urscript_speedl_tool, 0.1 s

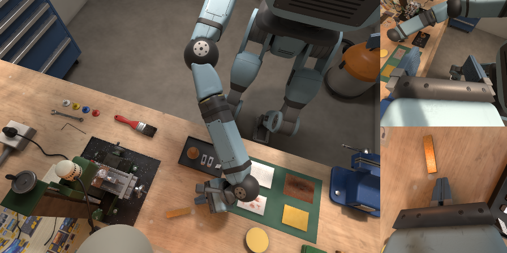R 43 741 70, -68 72 -13, -18 0 98, 0. L 437 378 347, -92 37 11, 13 1 99, 94. Camera 763, 1 91 41, 100 -1 0

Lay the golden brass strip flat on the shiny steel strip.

speedl(in_tool([0.100, -0.015, -0.040, 0.00, 0.00, 0.00]), a=5) # right
rq_move(146) # right
speedl(in_tool([0.000, 0.000, 0.000, 0.00, 0.00, 0.00]), a=5) # left
rq_move(0) # left
